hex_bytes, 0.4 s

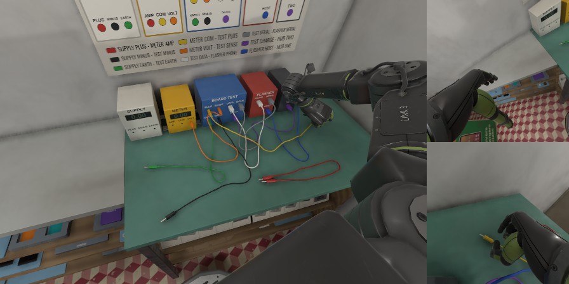R 400 538 580, 23 90 37, 85 0 -52, 9, tips 17 30 106, 18 64 108, 7 43 74, -9 40 66, -21 39 59. L -437 314 35, 0 100 0, 49 0 -87, 96, tips 15 12 123, 21 -106 124, 4 -106 125, -13 -107 122, -28 -104 102. Base. Head -29 49. Camera 573, 0 76 65, 100 0 0

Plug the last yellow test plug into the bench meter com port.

8137F293180B7FD7E7E728008008008008008008008008008008008008008008007FE8057FF800800800000800800800800800800800800800800800800800800800800800800800800
